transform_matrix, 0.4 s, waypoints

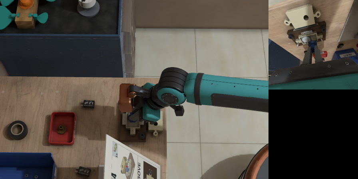R 724 -168 86, 50 -3 -87, 5 100 0, 10. Camera 719 407 1363, 0 -46 -89, -100 3 -2
matrix: -0.864 0.055 0.500 0.724 0.047 0.998 -0.028 -0.168 -0.501 -0.001 -0.865 0.086; gripper: 0.010

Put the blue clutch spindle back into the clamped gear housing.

matrix: -0.866 0.056 0.498 0.723 0.049 0.998 -0.027 -0.168 -0.498 0.001 -0.867 0.076; gripper: 0.000
